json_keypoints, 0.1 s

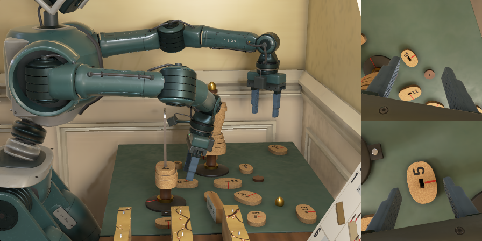R 397 -11 42, -26 -1 -97, -5 100 0, 61. L 639 131 181, 0 0 -100, 74 -67 0, 61. Base. Camera 317 -1600 644, 4 96 -27, 100 -4 0
{"right": {"points": [428.2, -10.3, 157.5, 399.1, -52.0, 41.5, 395.3, 29.3, 41.8]}, "left": {"points": [639.2, 131.2, 300.6, 668.9, 104.0, 180.5, 608.4, 158.3, 180.8]}, "base": [0.0, 0.0, 0.000]}

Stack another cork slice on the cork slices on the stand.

{"right": {"points": [427.8, -10.0, 154.1, 398.6, -51.2, 37.9, 395.1, 30.1, 38.4]}, "left": {"points": [639.0, 130.6, 300.8, 668.9, 103.5, 180.7, 608.4, 157.9, 180.9]}, "base": [0.0, -0.1, 0.000]}
